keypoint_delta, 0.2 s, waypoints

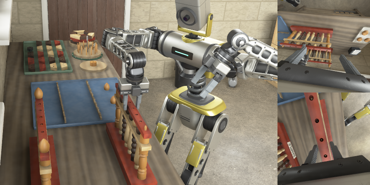R 11 674 1295, -4 99 13, 96 0 28, 41. L 247 523 1182, -53 85 -6, 11 0 -99, 110. Base. Camera 918, 3 43 90, 100 -6 0

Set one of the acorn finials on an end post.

R498485503500501499500501499 B500500500
